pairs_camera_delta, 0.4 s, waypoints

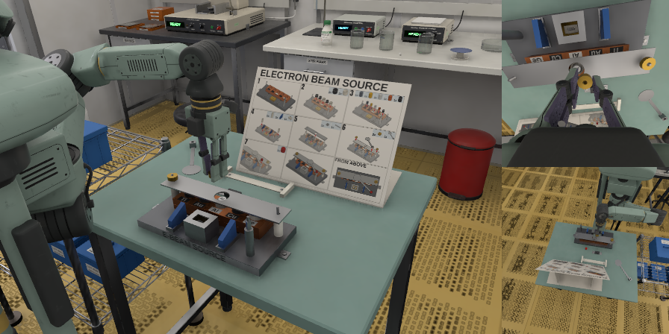R -85 4 940, 5 87 49, -77 -28 57, 24. Base. Camera 595, -5 -87 -49

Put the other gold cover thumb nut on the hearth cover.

position x=+78 y=+19 z=-50 rotation rx=-2.0 ry=-35.3 rz=-20.0 grip=-5
